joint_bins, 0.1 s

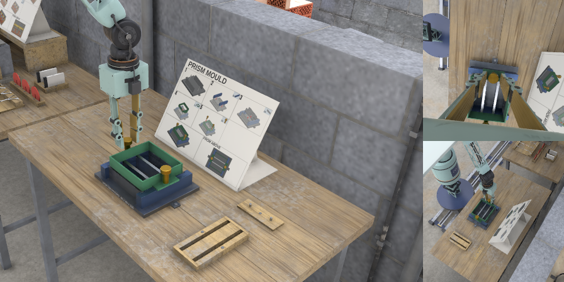R joints 19 34 113 0 33 74, 685 -230 123, 0 0 -100, 100 -6 0, 42. Torso joints 138. Base. Camera -119 -1275 912, 64 56 -52, 68 -73 5

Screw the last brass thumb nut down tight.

128 128 128 128 128 97 62 128 128 128 128
